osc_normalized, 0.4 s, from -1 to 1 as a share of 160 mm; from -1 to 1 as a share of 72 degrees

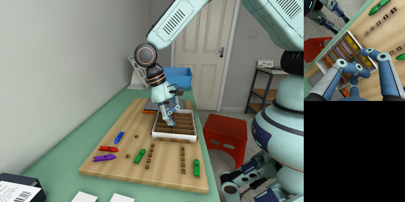R 407 113 908, -39 -2 -92, 86 35 -38, 35, tips 0 27 106, 22 12 146, -22 12 146. Base. Camera 378 592 1181, 21 -90 -39, -97 -22 -2

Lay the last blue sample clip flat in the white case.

[0.573, 0.042, 0.002, 0.127, -0.124, 0.406, 0.50, 0.000, 0.000, 0.000, 0.000, 0.000, 0.000, 0.000, 0.000, 0.000, 0.000, 0.000, 0.000]
